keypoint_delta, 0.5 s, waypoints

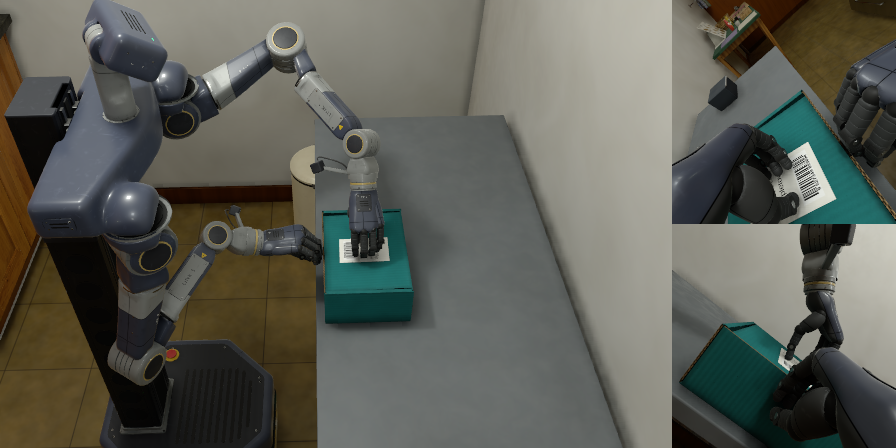R -63 1165 1117, 58 81 8, 80 -59 12, 5, tips 15 37 125, 21 57 125, 4 57 126, -13 57 122, -27 60 109. L 45 1127 1110, 0 100 1, -6 0 100, 26, tips 13 -27 124, 21 -68 125, 4 -68 125, -12 -69 121, -27 -72 109. Base. Camera 2044, 0 69 72, 100 0 0

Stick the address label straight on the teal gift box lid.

R511500501497503498504498499t500500500i500500500m500506501r500501500l500501500 L499504501500501503500500494t502501500i500501500m500500500r500500500l500499500 B500500500
